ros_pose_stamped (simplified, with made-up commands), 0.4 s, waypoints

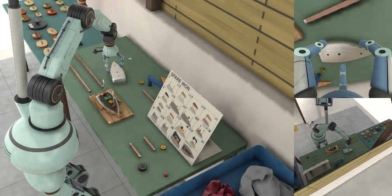R 451 357 72, 0 0 -100, 75 66 0, 93, tips 0 -55 147, 47 27 147, -47 27 147. Base. Camera -260 -1252 1246, 40 67 -63, 86 -51 0
pose: {position: {x: 0.4512, y: 0.3575, z: 0.0716}, orientation: {x: 0.410, y: 0.912, z: -0.001, w: 0.002}}
gripper: {position: 0.0932}
thumb: {thumb_x: 0.0000, thumb_y: -0.0550, thumb_z: 0.1469}
index: {index_x: 0.0472, index_y: 0.0273, index_z: 0.1467}
middle: {middle_x: -0.0471, middle_y: 0.0271, middle_z: 0.1466}
base: {forward: 0.0000, left: 0.0000, turn_left: 0.000}

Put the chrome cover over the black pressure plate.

pose: {position: {x: 0.4514, y: 0.3578, z: 0.0716}, orientation: {x: 0.410, y: 0.912, z: 0.000, w: 0.003}}
gripper: {position: 0.0818}
thumb: {thumb_x: 0.0000, thumb_y: -0.0450, thumb_z: 0.1469}
index: {index_x: 0.0312, index_y: 0.0183, index_z: 0.1467}
middle: {middle_x: -0.0569, middle_y: 0.0331, middle_z: 0.1479}
base: {forward: 0.0000, left: -0.0002, turn_left: 0.000}
